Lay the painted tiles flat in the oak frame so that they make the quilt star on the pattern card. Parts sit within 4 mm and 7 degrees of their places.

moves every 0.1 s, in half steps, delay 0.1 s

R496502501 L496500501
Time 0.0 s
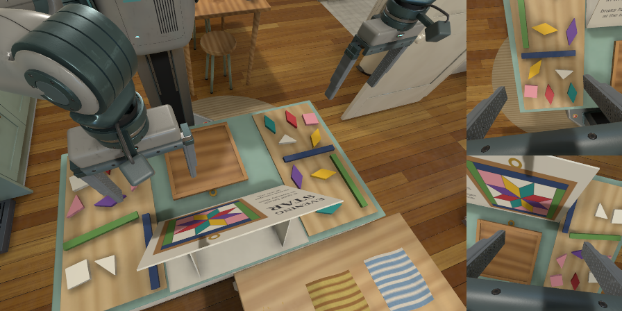C560 R467600293500600500407500462128e389547325 L581599361500600500407500462128e587545446

B500505498
B501518492
B502533484
R508500506 B503543479
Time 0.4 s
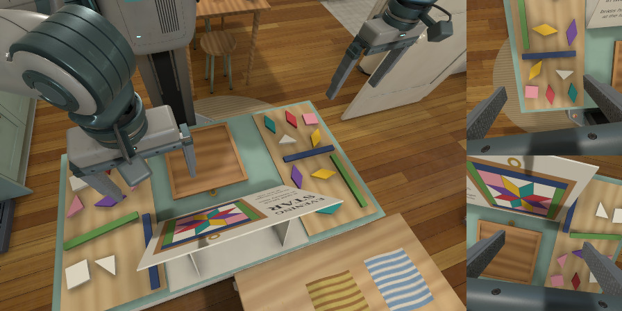C560 R467601293500600500407500464128e391547326 L582599360500600500407500463128e590545446

B503544479
B502537483
B501521490
hold
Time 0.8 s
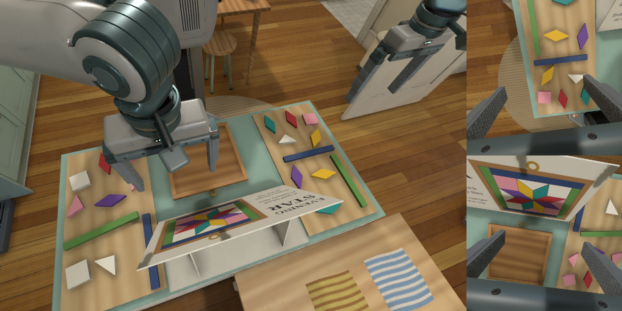C560 R477600297499600500405499469128e399547334 L596600358499600500405499468128e604545442

hold
hold
hold
hold
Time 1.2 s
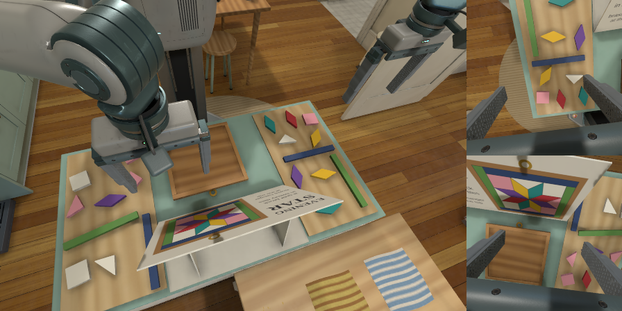C560 R473601296500600500405500469128e399547335 L592599356500600500405500469128e605545440

hold
hold
hold
hold
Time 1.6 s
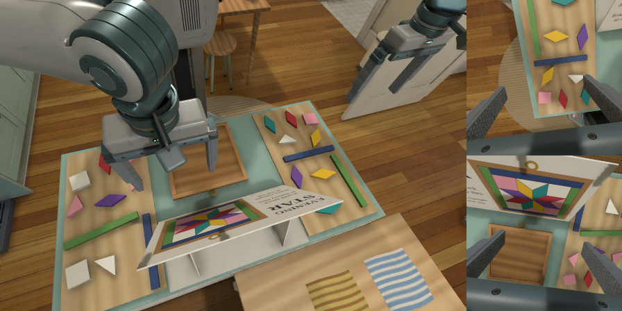C560 R476600297500600500405500469128e400547335 L594600357499600500405499469128e606545441

hold
hold
hold
R495504503500502500460 L497504503500500500460
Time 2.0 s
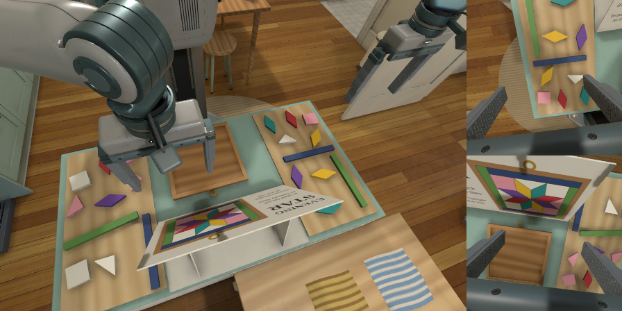C560 R475600297500600500405500469128e400547335 L593599357500600500405500469128e606545441

R478520504500510500460 L494518508500502500460
R456540508500520500460 L491538513500504500460
R432564510500532500463 L491564519500508500460
R412582513499540498500 L490582523499510498468
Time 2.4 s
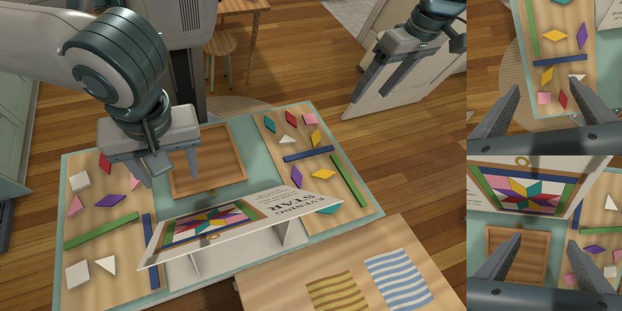C560 R472604297500600500403500475062e397548334 L593603358499600500405499470068e606546442

R402592514499546498500 L489594528499512498500
R398598515500548500500 L487598530500512500500e517540518
R399598517502550499500 L487600530500512500500e515536519
R399598517502550499500 L489600530500512500500
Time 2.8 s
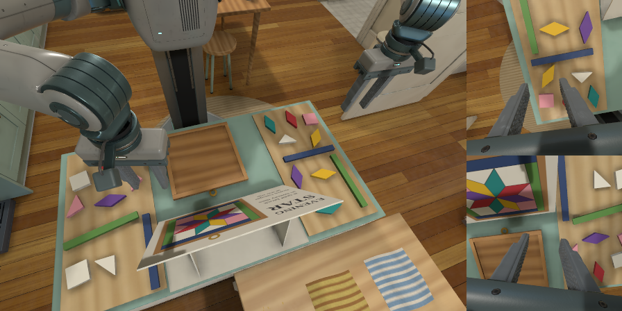C560 R457618299500600499400500500051e381555334 L592617362500600500403500476051e610553445

R399600517502550499500 L489600530500512500500
R398600515500550500500e411544516 L489600528500512500500
R398600515500550500500e416544518 L487600530500512500500
R398598515500550500500e417544522 L487600530500512500500
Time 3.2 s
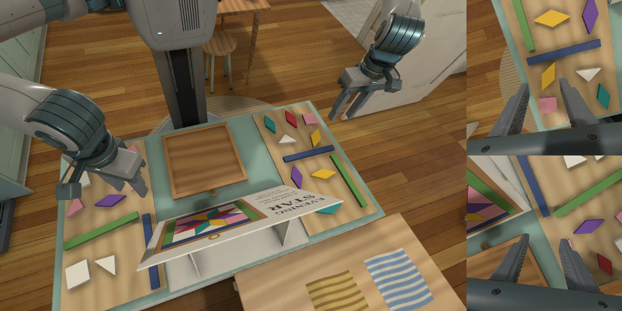C560 R441634302500600500404500528051e365562336 L591634367500600500402500483051e612559448

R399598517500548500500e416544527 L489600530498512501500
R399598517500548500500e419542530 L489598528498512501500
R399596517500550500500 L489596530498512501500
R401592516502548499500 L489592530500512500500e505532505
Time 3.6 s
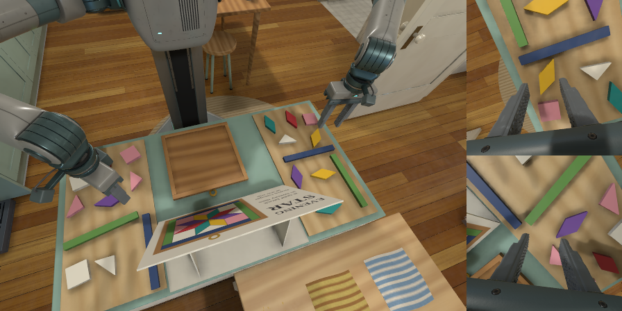C560 R427648304500600499413500550051e351569340 L589648370500600500401500488051e614566451

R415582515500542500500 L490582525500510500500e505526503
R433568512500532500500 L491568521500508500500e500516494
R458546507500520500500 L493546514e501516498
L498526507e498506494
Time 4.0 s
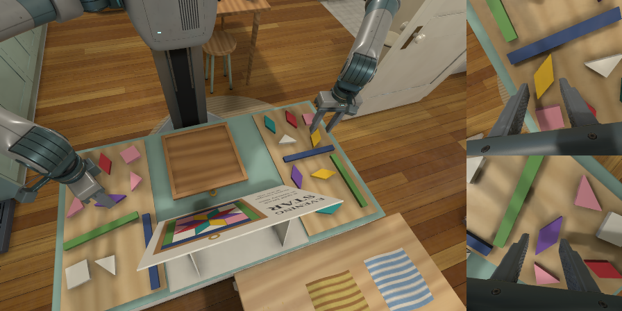C560 R413661306500600500428500569051e340575345 L588661375500600500400500494051e615571452

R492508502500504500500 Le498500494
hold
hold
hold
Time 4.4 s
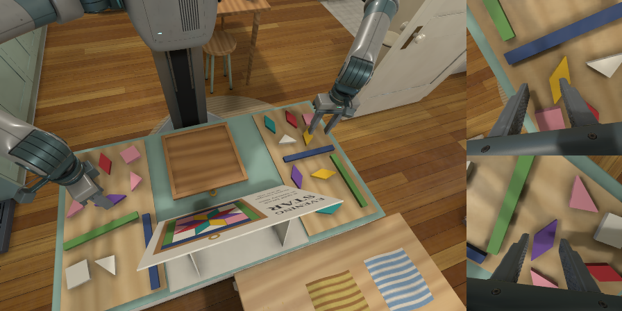C560 R411665307500600500431500573051e338577346 L588664375500600500400500495051e615572452

hold
hold
R499502502 L499500502
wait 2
L483508498500496500500
L470516496500492500500
L459520492500490500500
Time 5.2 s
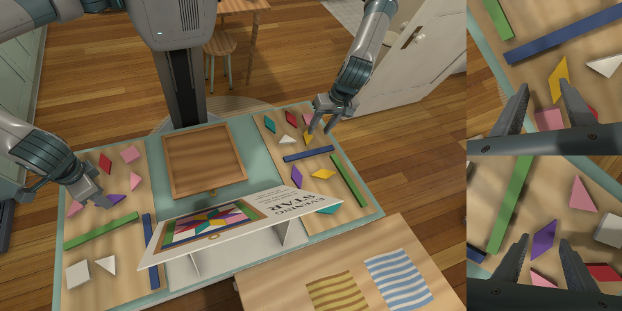C560 R410665307500600500431500572051e338577346 L587665375500600500400500494051e615572452

L461522492500488500500
L472522495
L485524500
L494526502
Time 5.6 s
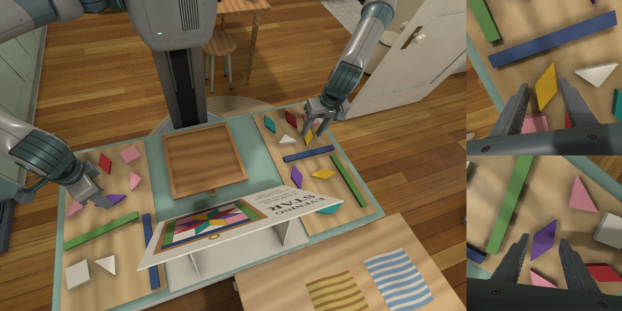C560 R410665307500600500431500572051e338577346 L581668374500600500401500489051e614573447

L497524503
L498518501
L499512502
L501508502
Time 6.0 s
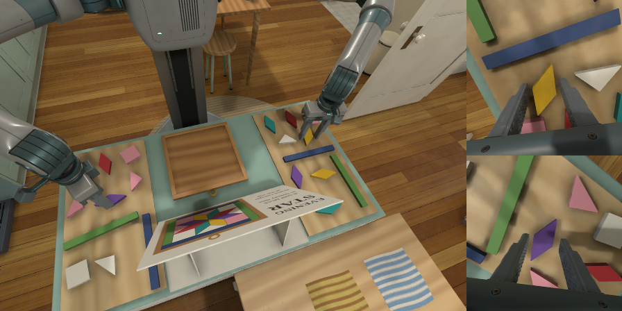C560 R410665307500600500431500572051e338577346 L580672374500600500401500488051e614574446

hold
hold
hold
L498500501500500500460
L498500501500500500460
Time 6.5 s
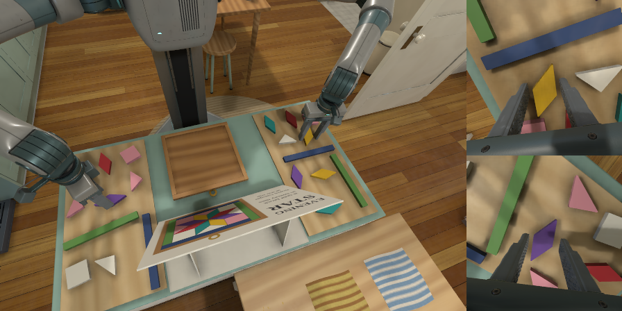C560 R410665307500600500431500572051e338577347 L581672374500600500401500488051e614575446

L498500501500500500460
L499502502500500500490
L499498502500500500490
L499480502500500500490
L496460501
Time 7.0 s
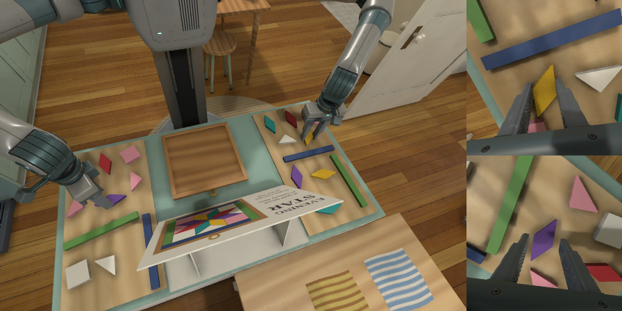C560 R410665307500600500431500572051e338577347 L580672374500600500401500488036e614575446

L472440497500492500500
L442432493500484500500
L406442488500476500500e483460451
L379458483500470500500
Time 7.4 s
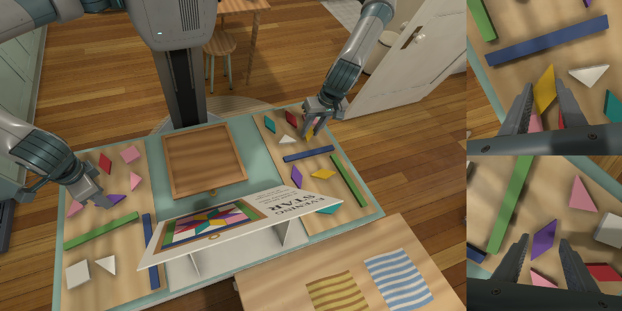C560 R410665307500600500431500572051e338577346 L577664373500600500401500485036e613572446

L362478481500466500500
L354490479500462500500
L352498480501462502500e449484387
L352500482501462502500e442486385
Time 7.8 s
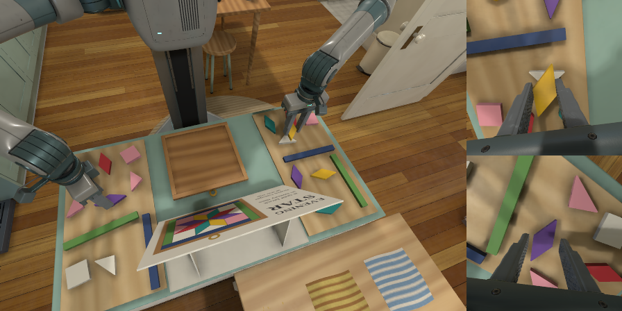C560 R410665307500600500431500572051e338577346 L557659370501600500405501467036e608567433

L354502481499462502500e434486385
L354502481499462502500e426490385
L354502479499462502500e418492385
L354500479501462502500e409496386
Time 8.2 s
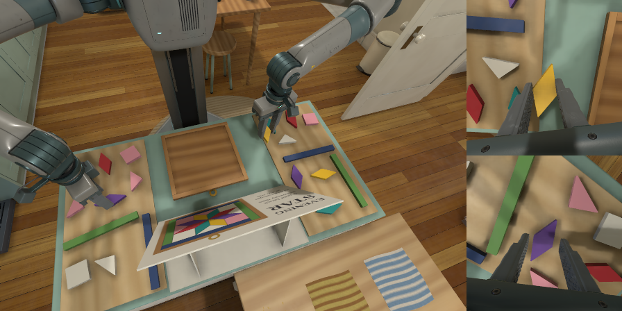C560 R410665307500600500431500572051e338577346 L534659367501600500415501448036e598565415

L354500479501462502500e402496390
L354502481500462500500e399500394
L354502481498462501500e391498401
L354502481498462501500e388500408
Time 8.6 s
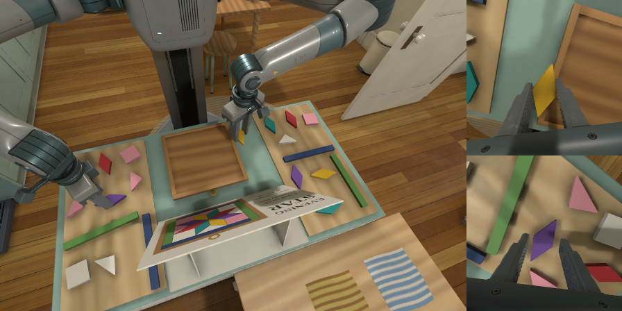C560 R410665307500600500431500572051e338577346 L510659364501600501427501431036e583564396

L356514481499462502500e382508414
L360528480499462502500
L377538483499468502500
L403540487498474501500
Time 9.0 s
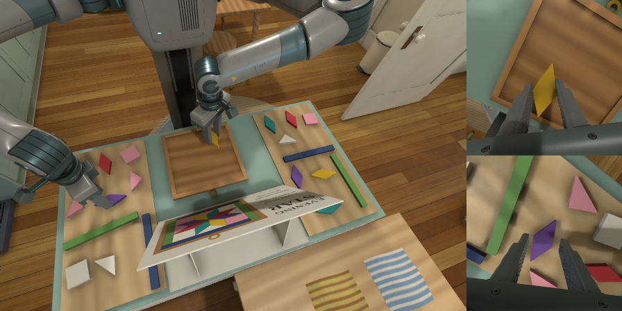C560 R410665307500600500431500572051e338577346 L487660360501600501444501417036e563565382

L440530493498484501500
hold
hold
hold
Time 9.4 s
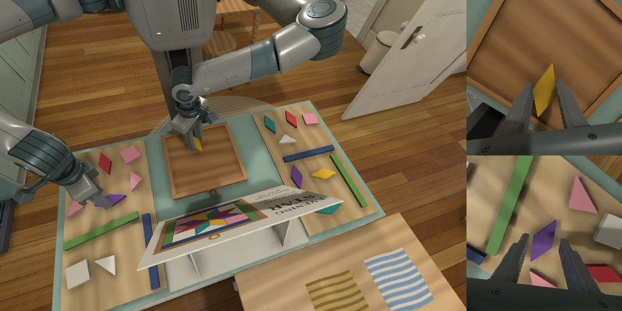C560 R410665307500600500431500572051e338577346 L474665359501600500454501411036e551569375

hold
hold
hold
hold
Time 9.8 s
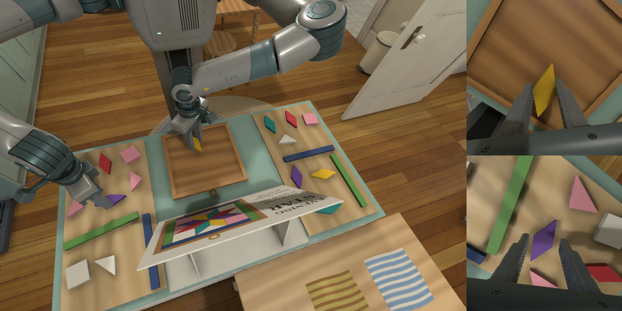C560 R410665307500600500431500572051e338577346 L474666359500600500454500411036e551569375

hold
L503502503
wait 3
R503518503 L501516502
R503534503 L501528502
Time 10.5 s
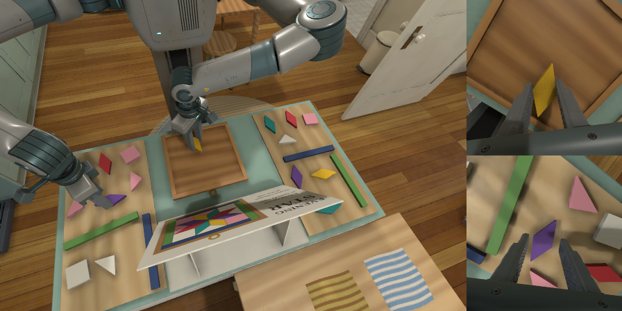C560 R410665307500600500431500572051e338577346 L474666359500600500454500411036e552570375

R503544503 L501534502
R502540501 L500530500
R502528501 L501522502
R501516502 L501516502
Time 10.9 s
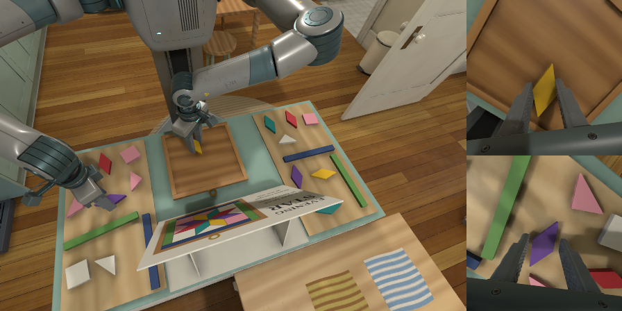C560 R410670307500600500431500572051e339579346 L474670359500600500454500411036e551573375

hold
hold
hold
R501500502500500500460 L501504504498498501514
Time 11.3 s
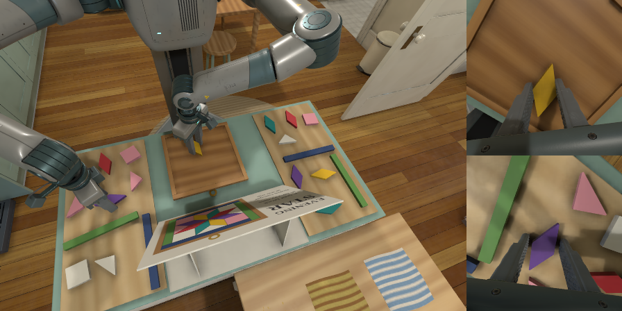C560 R410672307500600500431500572051e339580346 L474672359500600500454500411036e551574375

R501500502500500500460
R501500502500500500460
R501500504500500500490 L501504502500500500500
R501500504500500500490
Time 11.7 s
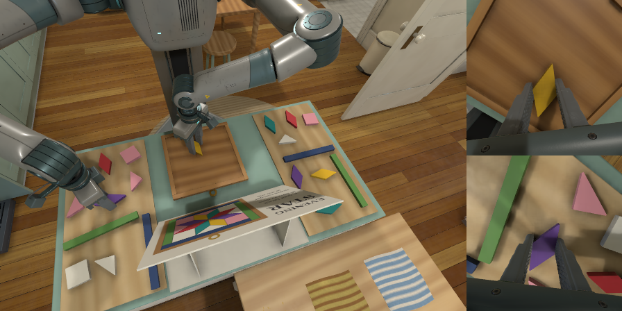C560 R410672307500600500431500572036e339580346 L474672359500600500455500411036e551574375

R503500503500500500490
R502496501 L501496502
R502480501 L503480503
R503460503 L505458505500502500500
